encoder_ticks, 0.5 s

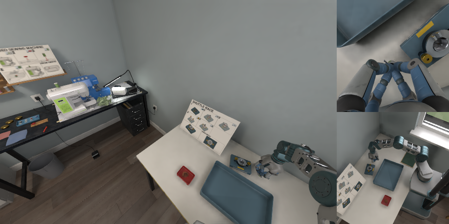R joints 51 -64 60 63 0 57 -2, 656 -10 803, 0 0 -100, 96 27 0, 0, tips 0 -9 155, 14 0 157, 0 8 156, -14 0 156. Torso joints 580. Base. Camera 4 221 1564, 58 53 -62, 67 -74 0
2624,1320,2732,2767,2043,2692,2027,0,0,-9,155,14,0,157,0,8,156,-14,0,156,580,0,0,2048

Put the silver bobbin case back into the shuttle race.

2571,1320,2667,2763,2058,2762,2076,0,0,-2,151,-3,0,147,0,-6,146,3,0,147,580,0,0,2048
